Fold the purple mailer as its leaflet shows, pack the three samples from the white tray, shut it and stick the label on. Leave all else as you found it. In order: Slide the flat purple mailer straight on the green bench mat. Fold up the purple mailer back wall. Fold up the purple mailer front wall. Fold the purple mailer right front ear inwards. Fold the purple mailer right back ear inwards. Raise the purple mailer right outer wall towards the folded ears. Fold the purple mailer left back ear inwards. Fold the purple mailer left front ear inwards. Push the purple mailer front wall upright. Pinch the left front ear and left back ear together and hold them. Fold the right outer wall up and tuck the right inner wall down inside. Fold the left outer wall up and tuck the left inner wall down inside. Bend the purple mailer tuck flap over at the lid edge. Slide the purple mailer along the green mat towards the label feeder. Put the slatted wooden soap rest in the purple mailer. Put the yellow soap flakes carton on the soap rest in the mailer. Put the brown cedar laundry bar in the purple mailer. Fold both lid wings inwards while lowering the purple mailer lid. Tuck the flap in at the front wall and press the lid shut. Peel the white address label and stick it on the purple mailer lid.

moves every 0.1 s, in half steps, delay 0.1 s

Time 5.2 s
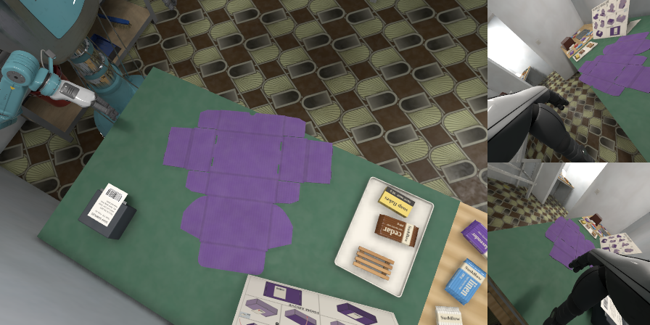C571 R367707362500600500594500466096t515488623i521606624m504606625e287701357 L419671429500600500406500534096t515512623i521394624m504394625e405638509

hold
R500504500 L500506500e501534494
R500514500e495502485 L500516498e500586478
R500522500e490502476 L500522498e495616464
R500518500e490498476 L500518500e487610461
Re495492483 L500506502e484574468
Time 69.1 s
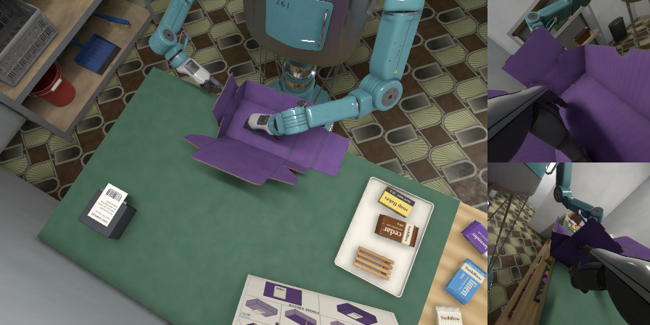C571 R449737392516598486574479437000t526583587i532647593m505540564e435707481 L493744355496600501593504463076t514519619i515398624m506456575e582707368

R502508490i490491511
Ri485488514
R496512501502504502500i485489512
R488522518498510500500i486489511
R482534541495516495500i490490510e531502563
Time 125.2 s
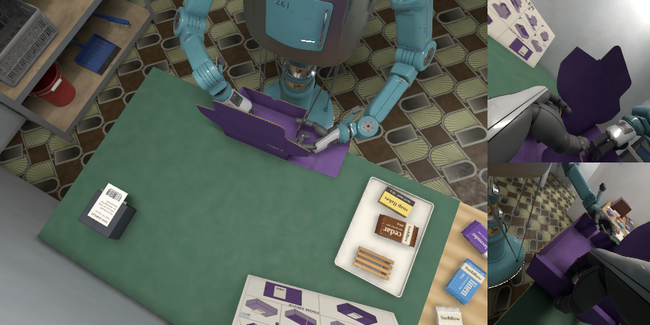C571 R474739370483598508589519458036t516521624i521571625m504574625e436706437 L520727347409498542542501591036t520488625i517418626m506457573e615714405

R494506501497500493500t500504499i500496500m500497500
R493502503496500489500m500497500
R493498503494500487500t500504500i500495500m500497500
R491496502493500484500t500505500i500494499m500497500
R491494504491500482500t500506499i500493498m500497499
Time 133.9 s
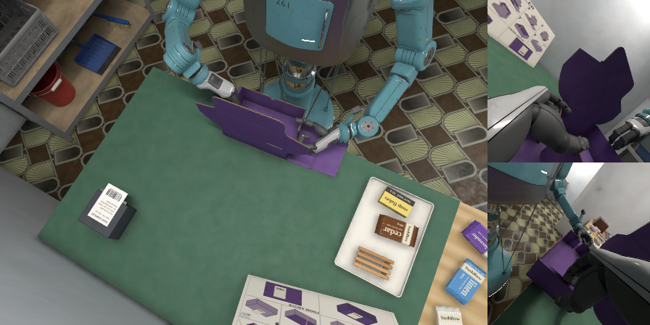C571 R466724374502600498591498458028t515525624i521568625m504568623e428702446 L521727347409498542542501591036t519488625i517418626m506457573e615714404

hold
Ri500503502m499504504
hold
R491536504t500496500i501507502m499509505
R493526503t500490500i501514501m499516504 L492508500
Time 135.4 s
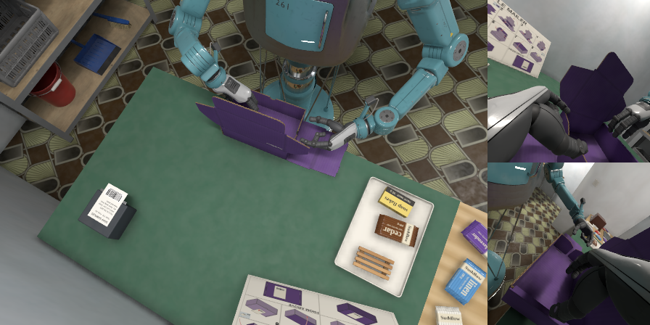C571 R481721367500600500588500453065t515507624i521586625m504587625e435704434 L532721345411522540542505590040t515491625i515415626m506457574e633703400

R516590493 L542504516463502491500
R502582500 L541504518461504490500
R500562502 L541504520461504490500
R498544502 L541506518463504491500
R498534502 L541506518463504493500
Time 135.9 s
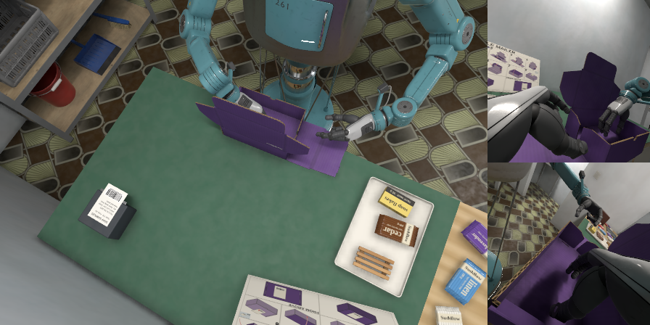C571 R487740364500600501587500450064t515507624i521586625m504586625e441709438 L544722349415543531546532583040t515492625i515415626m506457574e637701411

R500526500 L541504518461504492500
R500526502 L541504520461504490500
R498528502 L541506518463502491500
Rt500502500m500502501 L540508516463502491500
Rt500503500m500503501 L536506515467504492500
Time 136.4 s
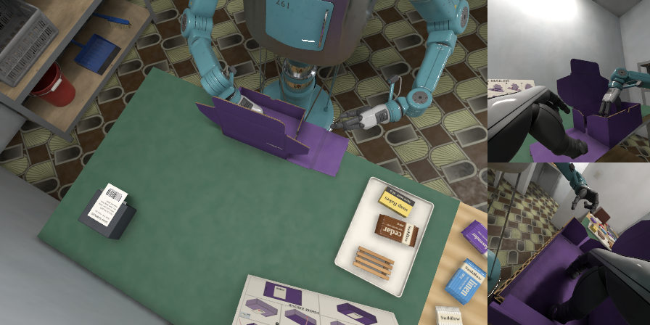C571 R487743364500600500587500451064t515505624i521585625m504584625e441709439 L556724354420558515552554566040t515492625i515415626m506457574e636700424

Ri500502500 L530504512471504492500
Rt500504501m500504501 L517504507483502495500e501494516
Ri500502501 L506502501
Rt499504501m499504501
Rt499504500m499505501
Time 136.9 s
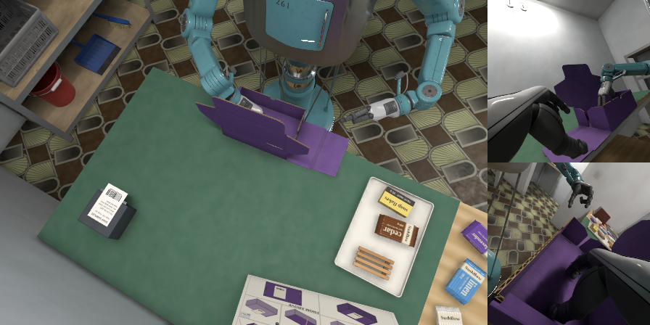C571 R487743364500600500587500451064t516506624i521586625m505585625e441709439 L563725356424564503556564552040t515492625i515415626m506457574e635699431

Rt499505500
Ri499502500 Lt500502500i501496500m500500505
Lt500509500i502490500m499495523
Ri499502500m500503501 Lt500515500i504487500m498472544
Rt499505500 Lt500517498i505484498m497448543
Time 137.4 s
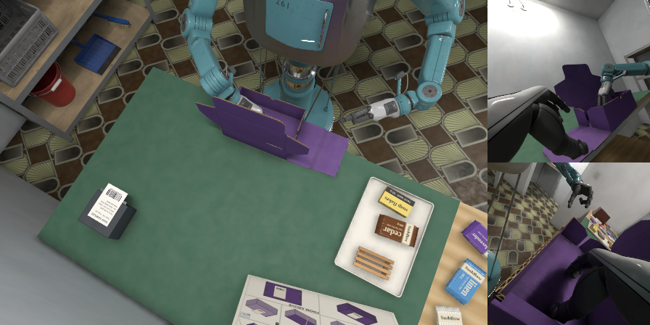C571 R487743364501600500587499451065t515506624i521586626m504587625e441709439 L563725356424564504556564553045t515494625i516411626m507457582e635699431

Rt499506500 Lm498449526
Lt500506498m501467507
Ri499503499 Lt500503499i501498500m501485500
Lm501490500
Lm500494500
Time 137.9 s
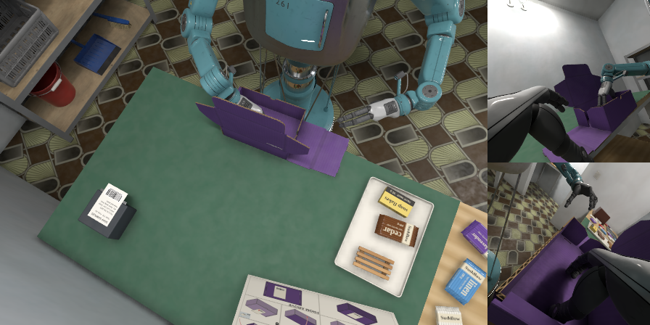C571 R487743364501600499587499451065t515506624i521586625m504587625e441709439 L563725356423564504556564553096t515511623i521394624m504400625e635699431

Rt498507501i500500501
Ri501498501
hold
Rt499505500i501500500m500502501
Rt499507500i501497500m500499500
Rt500512499i500493500m500496500
Rt500517499i500490500m500495500
Rt500516499i500491500
Rt500513500m500497500
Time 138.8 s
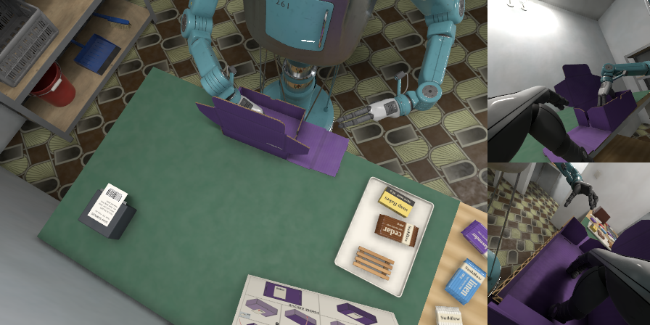C571 R487743364500600499587500450064t516507624i521587625m504585625e441709439 L563725356423564504556564553096t515512623i521395624m504394625e635699431

Rt500507500i500494500m499500500
Rt500502500i500497500m500502500
Rt500500501i500498500
Rt500499500i500499500
Rt500498501m500502501
Ri500500501
Rt500497501
Ri500501500
Rt500497500
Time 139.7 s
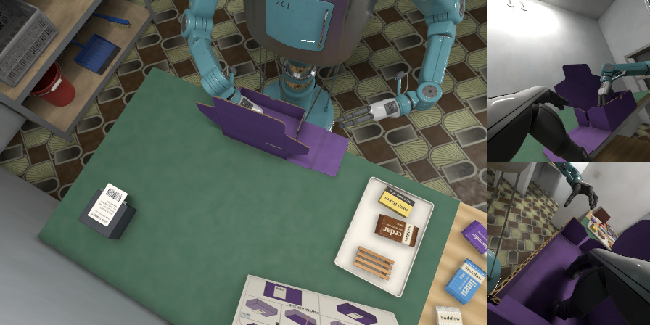C571 R487743364500600500587500450057t515512624i521584626m504584625e441709438 L563725356423564504556564553096t515512623i521395624m504394625e635699431

hold
Rm500502500
Rt500497500
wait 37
L509518496487502504500t500496501i500501500m500501500
L517536495474506507500t500488502i500506501m500507500
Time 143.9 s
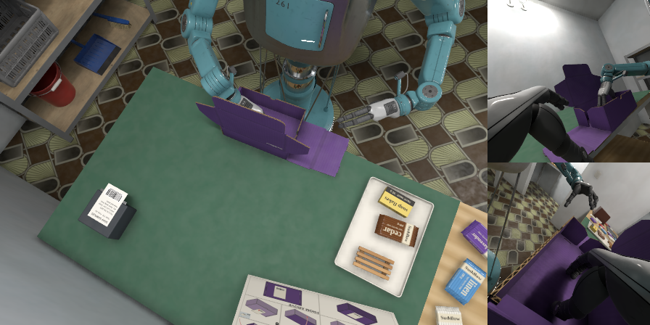C571 R487743364500600500587500450058t515512624i521585625m504584625e441709438 L563725356423564503556565552096t515512623i521395624m504394625e635699431

L523546494468508510500t500483501i500511501m500512500
L526548493466508510500i500514500m500512500
L526550493464508509500t500489500i500512500m500512500
L526550493464508507500t500495500i500510500m500512500
L523548494468508506500t500496500m500505500
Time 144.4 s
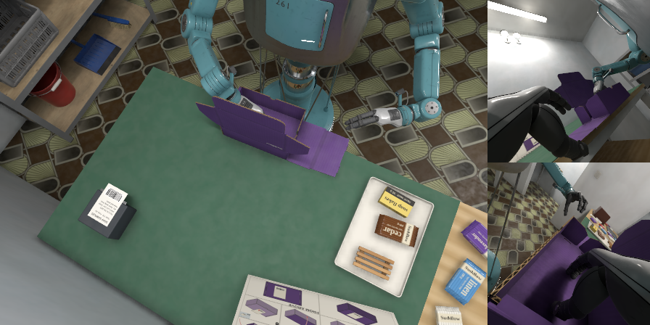C571 R487743364500600499587500450058t515512624i521585625m504584625e441709438 L570737355417555490552582525067t515493624i521412625m504410625e625707429

L522542494472508507500m500505500
L511526496t500494500i500502500m500501500
L503508496494502501500t500499500i500501500m500502500
hold
L498500498500500498500
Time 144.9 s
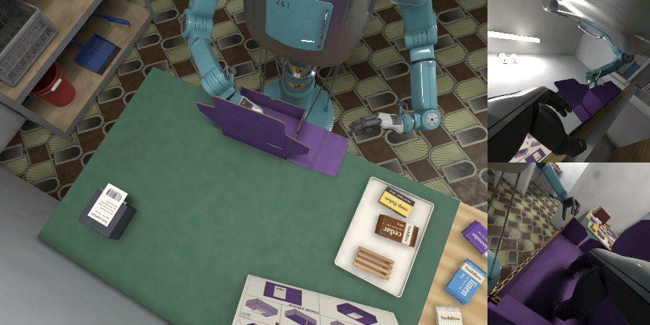C571 R487743364500600499587500450058t515512624i521585625m504584625e441709438 L573744354414549485549587508057t515488624i521417626m504416625e621711422

hold
hold
L504524501500496502500
L506550503500492502500
L503570505499488504500
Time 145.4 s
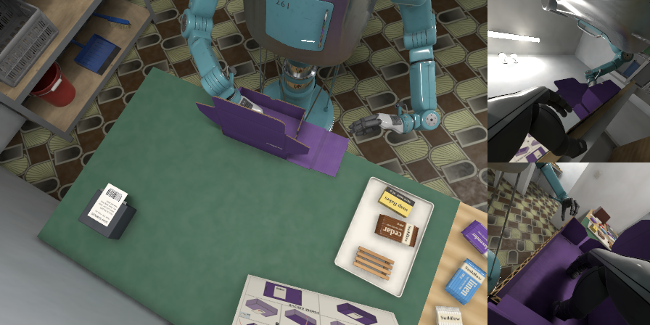C571 R487743364500600500587500450058t515512624i521585625m504584625e441709438 L574747354415549483548587509057t515489624i521417626m504416625e621712422

L497576504501488504500
L480552490500492502500e477512473
L462522476
L456502473
L460490476502500498500
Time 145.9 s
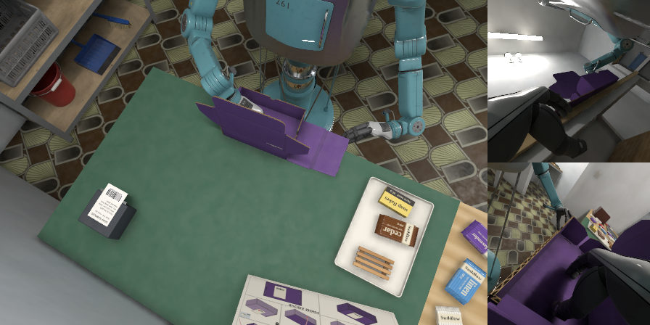C571 R487743364500600499587500450058t515512624i521585625m504584625e441709439 L569759352415547477545588512057t515489624i521417626m504417625e614715416

L475474483503500496500
L489464492501500494500
L494458497502502490500
L493452495505506487500
L488446489505512483500
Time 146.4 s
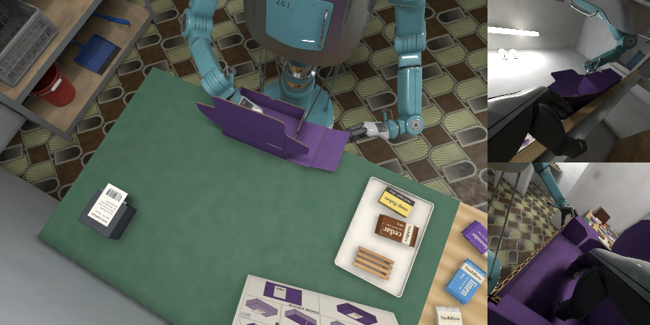C571 R487743364500600499587500450058t515512624i521585625m504584625e441709439 L564751349417552479550585513057t515489624i521417626m504417625e614715419

L482444486504518478500
L477446483504522478500m499499500e547478466
L476450479502524480500
L472454476501526484500
L470456476500530488500
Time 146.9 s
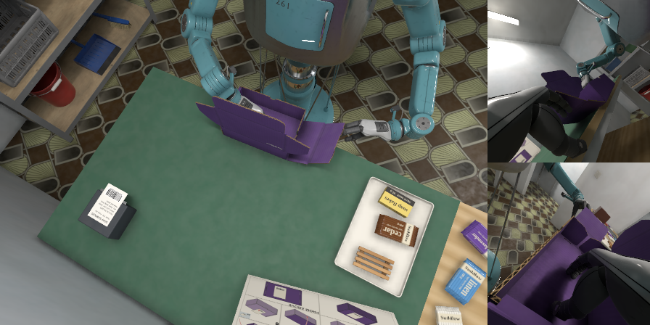C571 R487743364500600500587500450058t515512624i521585625m504584625e441709438 L560738346426567495567574504057t515490624i521417626m504417625e625710414

L466460477502532492500
L461462478500532498500
L457466479502530502500m501499500
L455470481503530507500
L452476485504528513500
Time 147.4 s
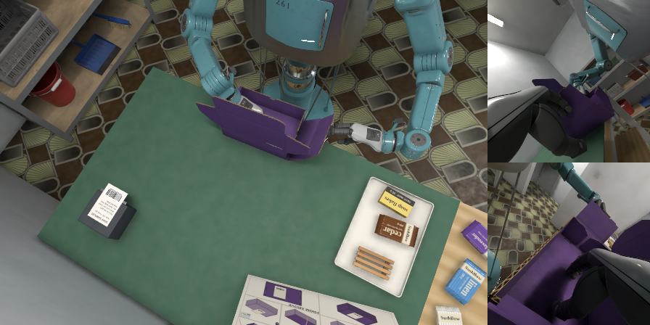C571 R487743364500600499587500450058t515512624i521585625m504584625e441709439 L550727341430570516568572485057t515490624i521417626m504417625e624708394

L449480488505526517500
L448484496506522522500
L450486505508516522500
L453490513510508520500
L457494514509504518500i500499500
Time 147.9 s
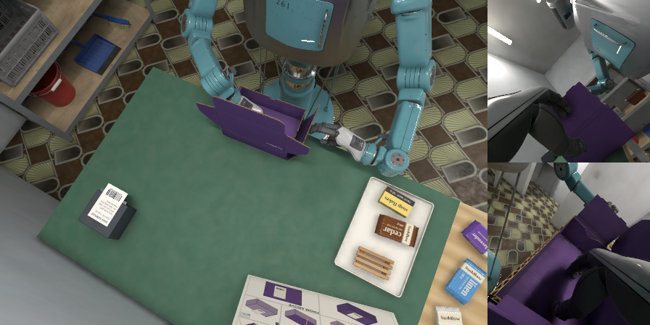C571 R487743364500600500587500450058t515512624i521585625m504584625e441709439 L537722341424555534550583477057t515490624i521418626m504416625e610710381

L460498515506502513500i500498500m500501500
L463500513503500507500m500501500
L463504513
L465506512500500498500i500498500
L466506510499500496500
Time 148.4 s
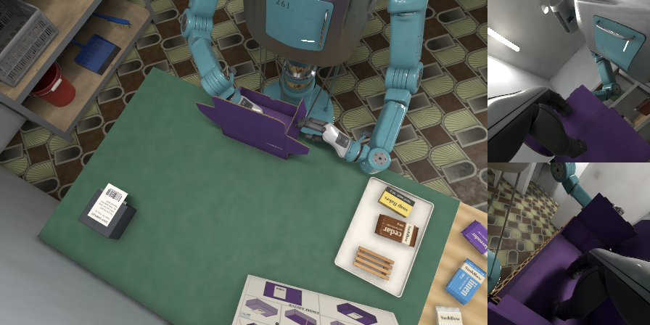C571 R487743364500600499587500450058t515512624i521585625m504584625e441709439 L527721346420547537543588480057t515490624i521417625m504417625e603713383

L468504510496500491500
L474504507491500482500e511496496
L482504507489500473500m499498501e522490490
L487504504488500469500i500501500
L485504503486500469500m499497501
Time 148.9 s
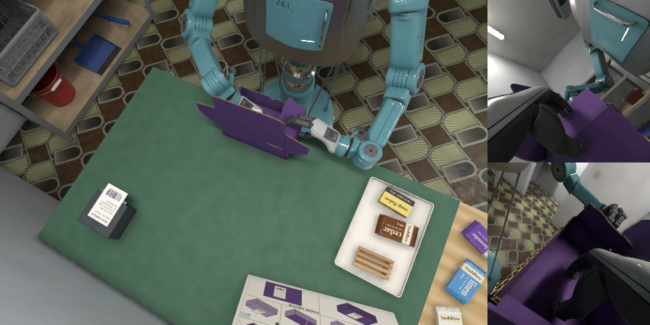C571 R487743364500600500587500450058t515512624i521584625m504584625e441709438 L521722348428561533556579474057t515490624i521416626m504418625e604712382

L485504503485500471500
L487506502487500471500
L489508502488500469500m500498500
L489510502486500469500
L489510504485500471500
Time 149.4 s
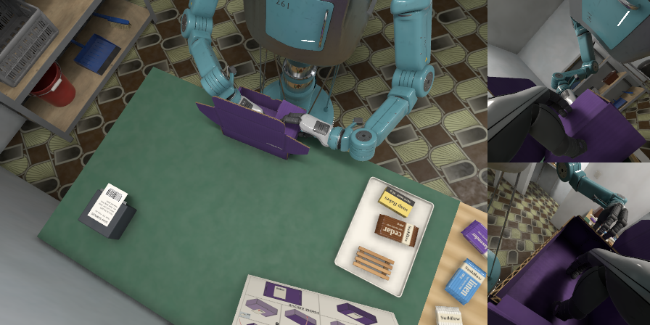C571 R487743364500600499587500450058t515512624i521584625m504584625e441709439 L519724349448582524575557465058t515490624i521417626m504416625e607709377

L489510504487500471500m501500500
L489510504488500469500
L489512502488500469500
L490512500487500471500
L492512500485500471500m500501501
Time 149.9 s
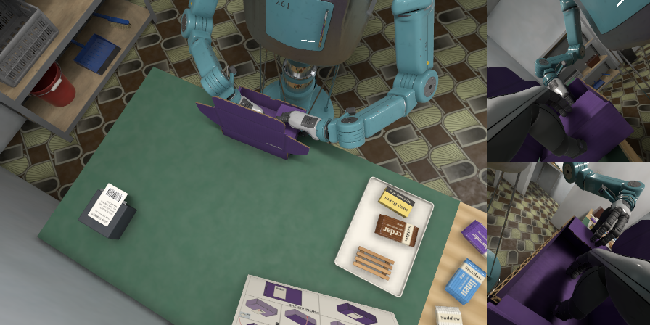C571 R487743364500600499587500450058t515512624i521584625m504584625e441709438 L517727350473595513587530460058t515490624i521417626m505416625e606705371

L491512502486500469500
L491512502488500469500
L492512500489500473500
L494512499488500475500
L496508499493500484500
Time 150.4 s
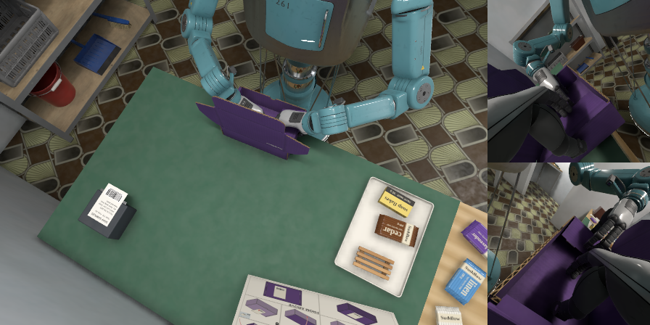C571 R487743364500600499587500450058t515512624i521585625m504584625e441709438 L517730350498600501591502458058t515490624i521417626m505417626e600702364

Lm499500500
hold
hold
L498508498498500491500t500495500i500505500m500505500
L500514498493500484500
L500516498492500480500t500495500i500505500m500505500
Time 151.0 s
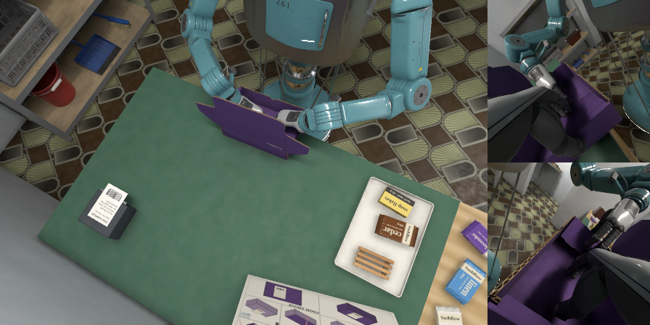C571 R487743364500600499587500450058t515512624i521585625m504584625e441709438 L517731350505600498591494458056t515489624i521418626m504417626e598701363

L501516496492500480500t500501500i500505500m500501500
L503518496i500505500
L505520495499500496500t500494499m500503499
L505520495i500503499
L505520495t500492499i500503499m500504499
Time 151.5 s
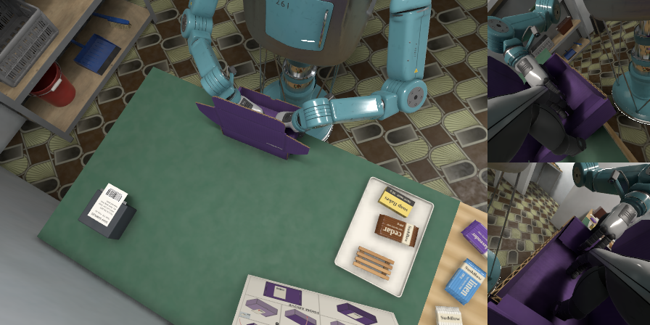C571 R487743364500600499587500450058t515512624i521585625m504585625e441709438 L518735349517598492589481459048t515486624i521425625m504420625e595701361

L505518497t500495500i500503500m500503500
L505518495t500496500i500503500m500503500
L503518494t500497500
L503516494t500496500i500503500m500503500
L505510497502500502500i500503500
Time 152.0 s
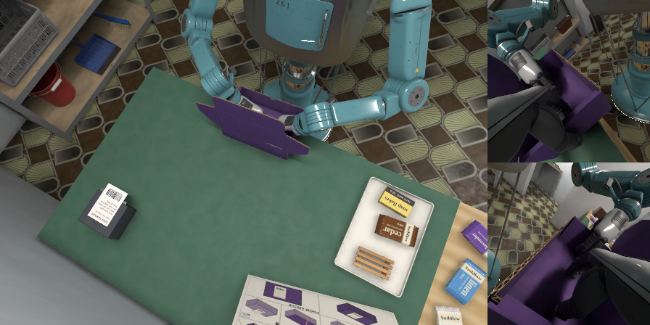C571 R487743364500600499587500450058t515512624i521585625m504585625e441709439 L519739349517598492589481459035t515477624i521428625m504426625e596702362

L505506497503500507500t500497500i500504500m500503500
L505500495506500511500t500497500i500504500m500503500
L505496495507500516500
L507496493507500518500t500497499i500505499m500503500
L509494494507500518500i500506499m500503500
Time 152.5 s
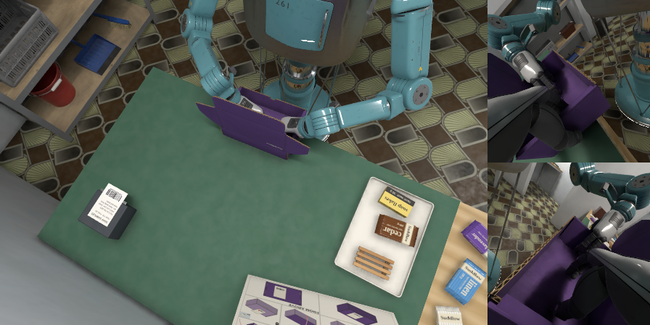C571 R487743364500600500587500450058t515512624i521585625m504585625e441709438 L520740348509599496590490458029t516473624i521430626m504429625e600702364

L509492494506500513500t500498500
L507490493504500509500t500498500i500507499m500503499
L507488493504500509500t500497500i499507499m500504499
L507488493504500509500t500495499i499509498m500505499
L505490493505500507500t500495499i499509498
